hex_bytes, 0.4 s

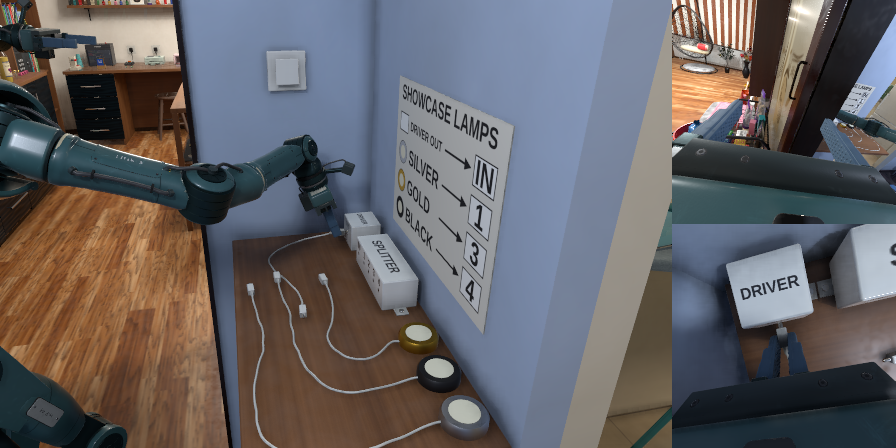R -3 499 1061, 36 93 5, 20 -2 -98, 12. L -639 104 1331, 100 7 5, 5 -1 -100, 110. Base. Camera 1400, 0 42 91, 100 0 0

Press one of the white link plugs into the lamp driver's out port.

87A7FB82D800800800FFE800800800800800800000800800800
